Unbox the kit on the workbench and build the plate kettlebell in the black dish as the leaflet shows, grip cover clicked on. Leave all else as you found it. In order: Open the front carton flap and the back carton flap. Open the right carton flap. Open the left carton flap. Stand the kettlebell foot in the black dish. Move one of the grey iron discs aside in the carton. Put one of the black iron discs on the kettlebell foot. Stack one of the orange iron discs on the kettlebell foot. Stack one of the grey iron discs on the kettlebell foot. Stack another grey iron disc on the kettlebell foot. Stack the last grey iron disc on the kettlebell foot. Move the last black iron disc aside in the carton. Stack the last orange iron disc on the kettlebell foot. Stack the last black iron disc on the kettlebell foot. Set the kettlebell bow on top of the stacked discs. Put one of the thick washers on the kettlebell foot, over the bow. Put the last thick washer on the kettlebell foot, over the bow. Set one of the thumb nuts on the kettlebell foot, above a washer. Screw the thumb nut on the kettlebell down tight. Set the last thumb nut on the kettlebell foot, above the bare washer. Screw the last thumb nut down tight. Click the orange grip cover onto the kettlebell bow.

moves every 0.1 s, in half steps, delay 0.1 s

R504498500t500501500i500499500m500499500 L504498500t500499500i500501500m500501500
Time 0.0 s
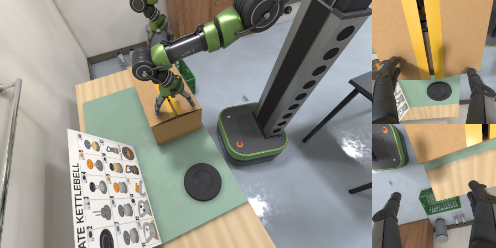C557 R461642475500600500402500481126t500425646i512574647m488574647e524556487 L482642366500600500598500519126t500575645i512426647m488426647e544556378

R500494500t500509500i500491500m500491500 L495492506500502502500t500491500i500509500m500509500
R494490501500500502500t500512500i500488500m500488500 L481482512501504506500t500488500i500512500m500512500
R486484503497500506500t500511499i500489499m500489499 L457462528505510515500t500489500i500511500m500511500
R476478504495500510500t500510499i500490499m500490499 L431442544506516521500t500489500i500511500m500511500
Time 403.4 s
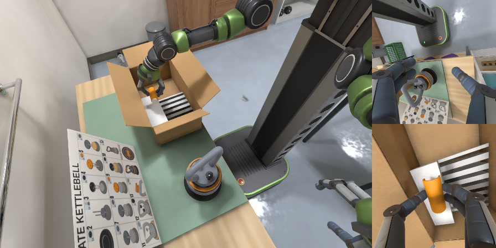C557 R454648393491600498598509519026t500480644i512522646m488525646e557581426 L578615268497590543506543410070t500544645i512457647m488457647e608580338

hold
hold
R515468491
R530442481500502500500
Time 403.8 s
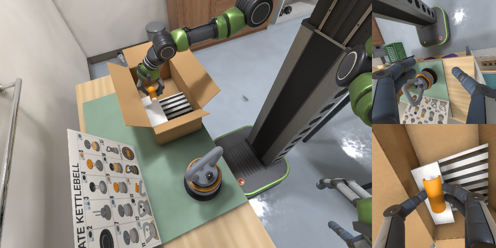C557 R454648393491600498598509519026t500480644i512522646m488525646e557579426 L578615268497590543506543410070t500544645i512457647m488457647e608578339

R544424456500510500500
R556424437500522500500
R561434416500532500500
R564442404500542500500
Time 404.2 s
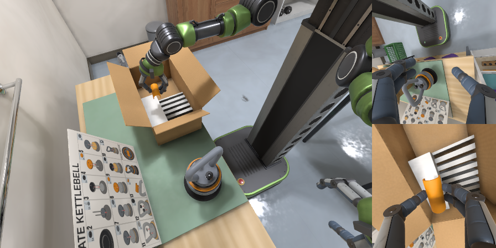C557 R461636386491600499599509512026t500480644i512522646m488525646e560579427 L578615268497590543506543410070t500544645i512457647m488457647e608578339

R562450396500546500500t500519493i500480493m500481494
R565452394500548500500
R565456392500550500500
R567462392500550500500
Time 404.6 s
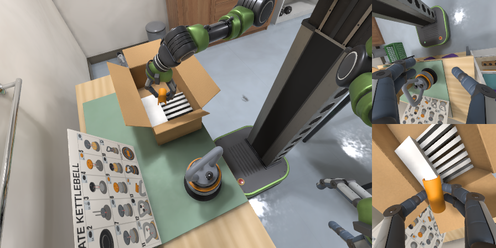C557 R472628369491600502599509487026t500480644i512522646m488525646e558579426 L578615268497590543506543410070t500544645i512457647m488457647e608578339

R567468392500550498500
R569472392498548498500
R569478390498548498500
R571484390500548498500
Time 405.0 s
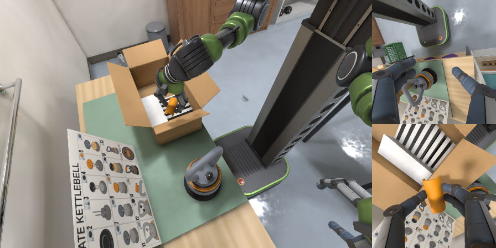C557 R482623351491600504591510460026t500480644i512521646m488525646e551578415 L578615268497590543506543410070t500544645i512457647m488457647e608578339

R571490390500548498500
R571494390500548498500
R573498391494544499500
R573500391490538499500
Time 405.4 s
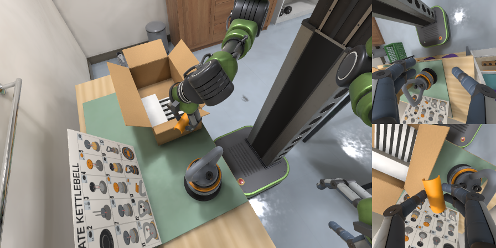C557 R494622333493600506577509437026t500480644i512521646m488525646e547574400 L578615268497590543506543410070t500544645i512457647m488457647e608578339

R573500395486528501500
R568502398484520500500
R557506409488516499500
R544512424496512496500
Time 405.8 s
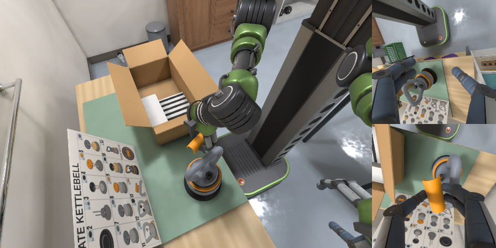C557 R505622315492600500566505425026t500480644i512521646m488525646e546569386 L578615268497590543506543410070t500544645i512457647m488457647e608578339

R527510450
R512504475
hold
hold
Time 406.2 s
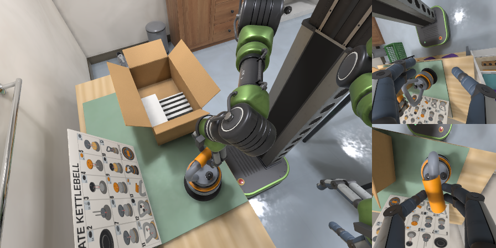C557 R510624306494600500563504422026t500480644i512521646m488525646e546563376 L578615268497590543506543410070t500544645i512457647m488457647e608578339

hold
hold
hold
R500512498506508503500
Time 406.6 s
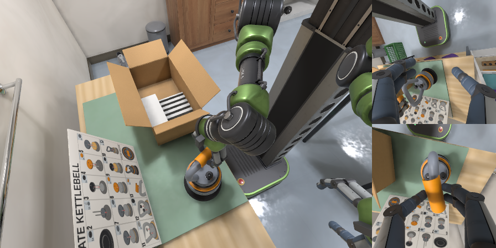C557 R510624306494600500563503422026t500480644i512521646m488525646e546563376 L578615268497590543506543410070t500544645i512457647m488457647e608578339

R500524496512514503500
R500532496514518503500
R502528500512516503500i500480492
R502524502508512503500
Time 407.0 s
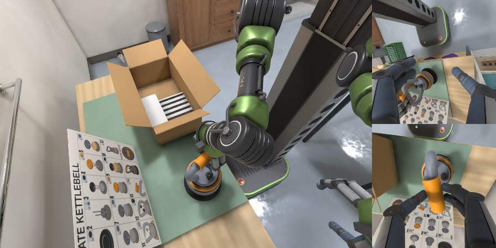C557 R509628306493600506557509418026t500480644i512521646m488525646e545560371 L578615268497590543506543410070t500544645i512457647m488457647e608578339

R502522504
R502520504
R502518504
R502516502
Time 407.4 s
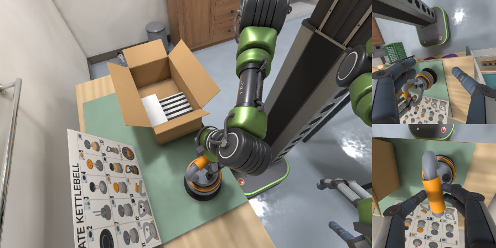C557 R509632306492599509553512416026t500479645i512521646m488524646e544556367 L578615268497590543506543410070t500544645i512457647m488457647e608578339

R500516502
R500518502
R500522504t500522491i500482493m500484495
hold
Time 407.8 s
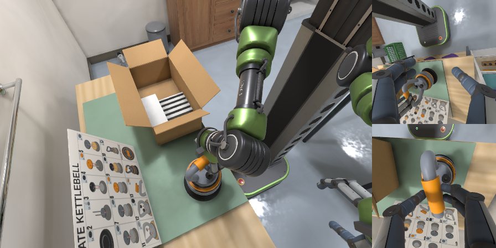C557 R509633305492599509553511416026t500478645i512519645m488523645e544555366 L578615268497590543506543410070t500544645i512457647m488457647e608578339

Rt500524490i500485495m500484495
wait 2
R499510506
R499502506
R499494506
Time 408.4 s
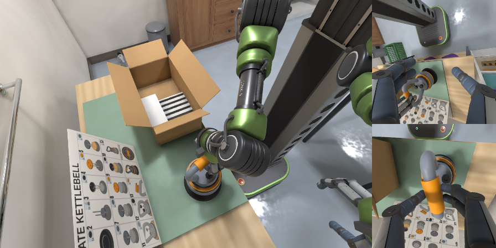C557 R510633305492599509553511416026t500478644i512519645m488522645e544555366 L578615268497590543506543410070t500544645i512457647m488457647e608578339

R500488504
R500488504
hold
hold
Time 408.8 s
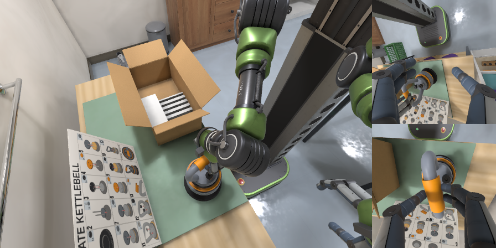C557 R509632306493599509554511416026t500479644i512520645m488523646e544556367 L578615268497590543506543410070t500544645i512457647m488457647e608578339

Rt500522491i500483494m500482494
hold
hold
R500488502t500511496i500491497m500491497
R502480502498498500500t500501500i500499500m500500501
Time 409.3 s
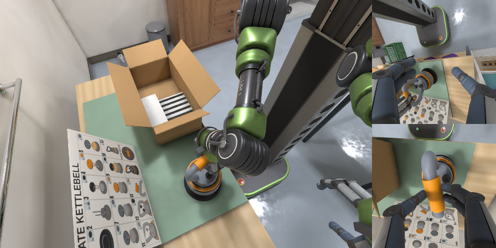C557 R509632306493599509554511416026t500479644i512521646m488524646e544556367 L578615268497590543506543410070t500544645i512457647m488457647e608578339

R502458504490486501500t500499500i500501500m500501500
R503438510482474502500t500497500i500503500m500503500
R506434537480464502500t500491501i500509501m500508500
R510438563486460503500t500483501i500517501m500516500
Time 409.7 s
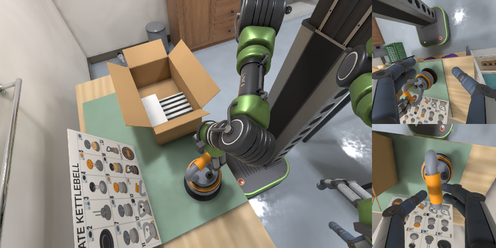C557 R509625306492600502560507421030t500477644i512523646m488526646e545560372 L578615268497590543506543410070t500544645i512457647m488457647e608578339

R511452590494460499500t500481500i500518500m500516500
R512466600502462498500t500486500i500514500
R512474604509466495500
R514478604511468493500
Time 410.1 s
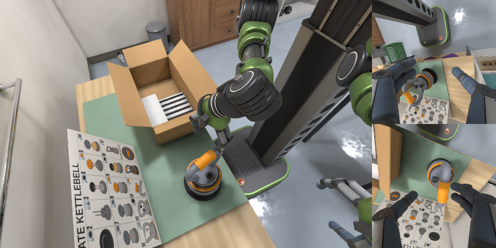C557 R511617318492600496576503435066t500458645i512541647m488542646e550571390 L578615268497590543506543410070t500544645i512457647m488457647e608578339

R514480606511468491500
R514480604509466491500t500499500
R512480602505464492500
R511480590501464494500
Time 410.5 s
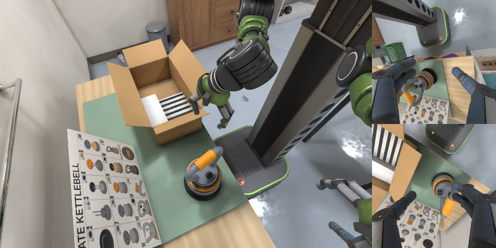C557 R513614335497600500587502451069t500456645i512543647m488543646e553576406 L578615268497590543506543410070t500544645i512457647m488457647e608578339

R508486563500474496500
R505492535
hold
hold
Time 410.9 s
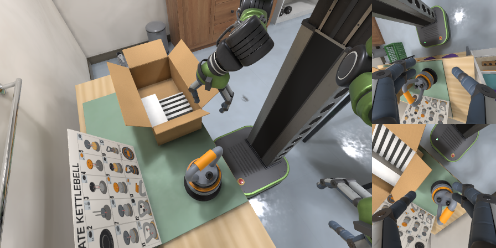C557 R514612345500600500593500464069t500456645i512543647m488543646e556579417 L578615268497590543506543410070t500544645i512457647m488457647e608578339

hold
hold
L502498502
hold
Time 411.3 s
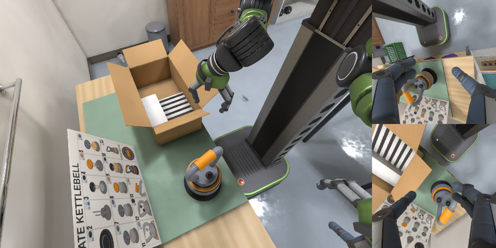C557 R514612345500600501593500464069t500456645i512543647m488543646e556579417 L578615268497590543506543410070t500544645i512457647m488457647e608578339

R504500504
hold
hold
R502500504
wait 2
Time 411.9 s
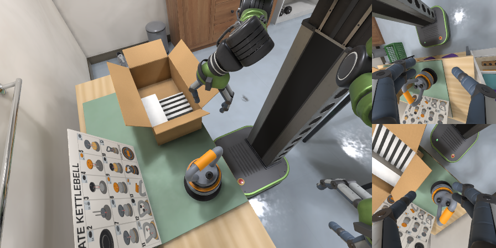C557 R514612345500600501593500464069t500456645i512543647m488543646e556579418 L578615268497590543506543410070t500544645i512457647m488457647e608578338

hold
hold
hold
hold
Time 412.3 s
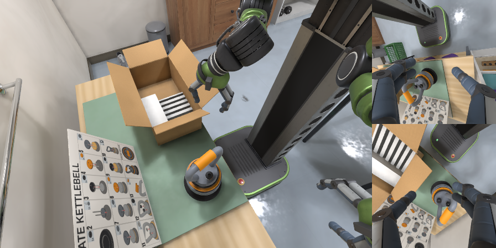C557 R514612345500600501593500464069t500456645i512543647m488543646e556579418 L578615268497590543506543410070t500544645i512457647m488457647e608578338

hold
hold
hold
hold
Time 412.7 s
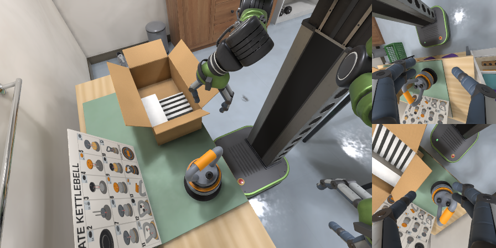C557 R514612345500600501593500464069t500456645i512543647m488543646e556579418 L578615268497590543506543410070t500544645i512457647m488457647e608578338

done
